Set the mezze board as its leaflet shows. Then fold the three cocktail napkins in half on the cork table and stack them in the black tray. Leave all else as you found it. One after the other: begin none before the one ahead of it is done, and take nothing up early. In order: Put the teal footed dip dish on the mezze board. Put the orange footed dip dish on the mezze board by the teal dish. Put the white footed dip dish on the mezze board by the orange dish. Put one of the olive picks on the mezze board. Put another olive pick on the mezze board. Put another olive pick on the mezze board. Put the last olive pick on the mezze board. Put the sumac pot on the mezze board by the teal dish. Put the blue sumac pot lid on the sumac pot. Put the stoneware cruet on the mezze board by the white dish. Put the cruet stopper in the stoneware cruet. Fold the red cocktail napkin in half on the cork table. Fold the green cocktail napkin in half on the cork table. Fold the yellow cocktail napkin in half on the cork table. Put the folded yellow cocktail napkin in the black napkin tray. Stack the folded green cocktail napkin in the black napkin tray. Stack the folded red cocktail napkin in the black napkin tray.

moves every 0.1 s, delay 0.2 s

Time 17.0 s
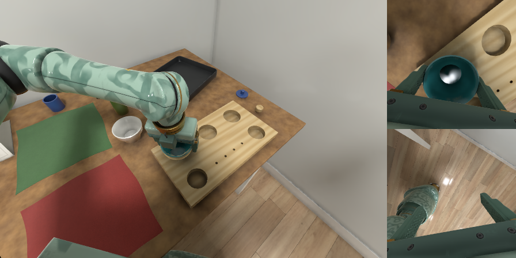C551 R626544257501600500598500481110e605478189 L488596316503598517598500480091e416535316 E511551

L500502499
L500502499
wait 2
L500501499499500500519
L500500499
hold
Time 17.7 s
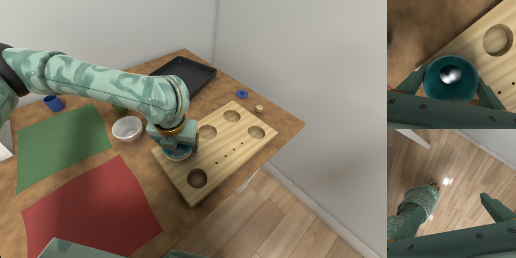C551 R626544257501600500598500481110e605478189 L489598316504598518598500480091e416536316 E511551

hold
L499499500
hold
hold
hold
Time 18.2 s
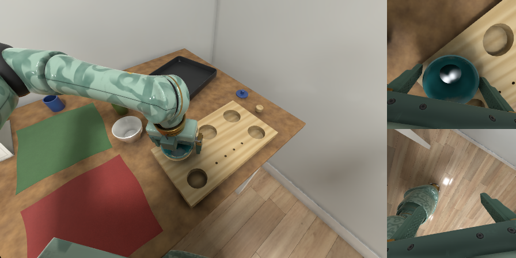C551 R626544257501600500598500481110e605478189 L489598316504599517598500480110e416536316 E511551

L500493499
L500486499
L500476500
L499468500
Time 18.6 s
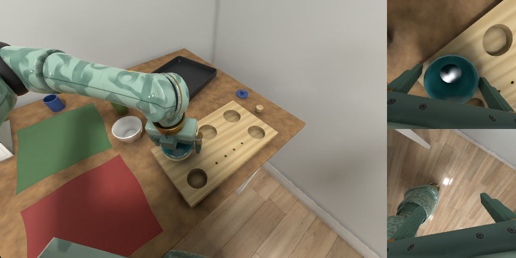C551 R626544257501600500598500481110e605478189 L488596315504599517598500480110e416536316 E511551

L492463502500499500500
L483464505500498500500
L471475508499496500500
L461488511497494501500
